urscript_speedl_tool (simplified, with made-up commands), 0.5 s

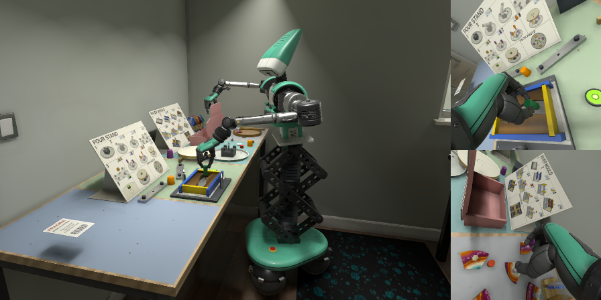R -101 373 2186, 0 100 -1, -77 -1 -64, 27, tips 16 18 124, 15 76 125, 6 44 74, -10 40 66, -22 39 60. L -90 461 1285, -2 100 -2, 100 2 6, 7, tips 15 -30 124, 16 -59 125, 7 -45 63, -10 -42 56, -22 -42 51. Base. Camera 546, 0 29 96, 100 0 0

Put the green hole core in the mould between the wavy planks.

right: speedl(in_tool([0.000, 0.000, 0.000, 0.00, 0.00, 0.00]), a=5)
right: rq_move(184)
right: set_thumb([0.000, 0.000, 0.000])
right: set_index([0.000, 0.000, 0.000])
right: set_middle([0.000, 0.000, 0.000])
right: set_ring([0.000, 0.000, 0.000])
right: set_little([0.000, 0.000, 0.000])
left: speedl(in_tool([-0.002, -0.003, 0.022, 0.00, 0.00, 0.00]), a=5)
left: rq_move(255)
left: set_thumb([0.002, -0.002, -0.001])
left: set_index([0.000, 0.000, 0.000])
left: set_middle([0.000, 0.000, 0.000])
left: set_ring([0.001, -0.003, -0.001])
left: set_little([0.000, 0.000, 0.000])
set_base([0.000, 0.000, 0.000])
